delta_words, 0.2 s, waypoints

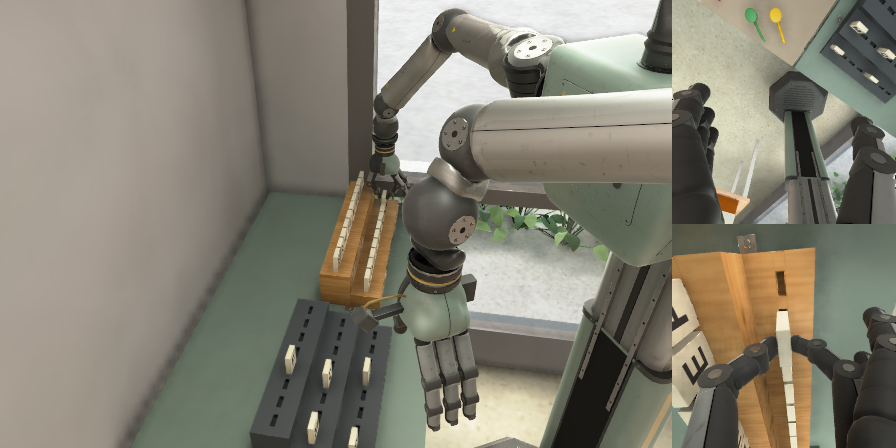R 127 904 1427, 1 100 1, 98 -1 -19, 6, tips 0 -12 144, 23 78 145, 0 12 146, -23 78 145. L 99 546 456, 0 100 0, -31 0 95, 126, tips 0 76 145, 23 -74 147, 0 -74 147, -23 -74 147. Base. Camera 1796, -1 58 82, 100 2 0

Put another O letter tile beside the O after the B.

R down 15 near 1 tipleft 1 close 6t500512494i500501500m500479490r500500500 L right 1 near 1 tipaway 0 B500500500
